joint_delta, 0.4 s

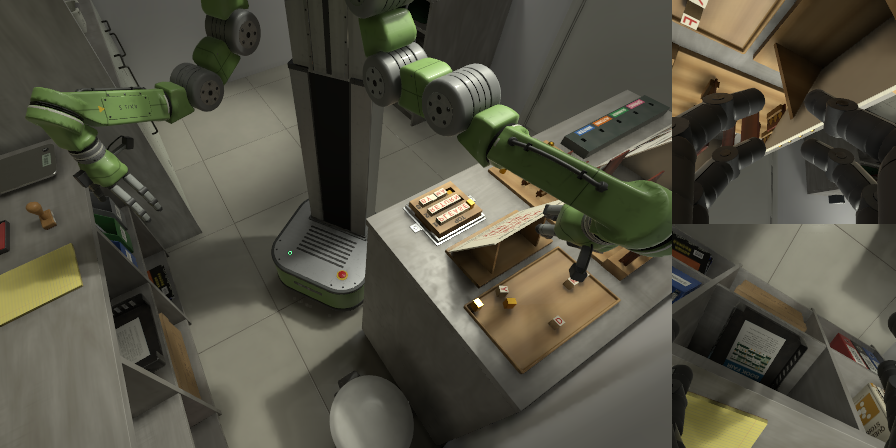R joints 7 -7 59 64 111 158 14, 503 -250 120, 0 0 -100, 0 100 0, 126, tips 18 -74 147, 18 74 147, -18 74 147, -18 -74 147. L joints 59 23 66 9 35 -156 90, 220 655 185, -57 -4 -82, 3 -100 2, 24, tips 19 20 147, 18 -20 147, -18 -20 146, -18 20 147. Torso joints 722. Base. Camera 750 458 736, -52 -30 -80, -45 89 -4

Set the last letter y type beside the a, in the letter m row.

R501498504498498502497500 L489553373479520653611500t500500500i500501500m500501501r500500500 T499 B500500500
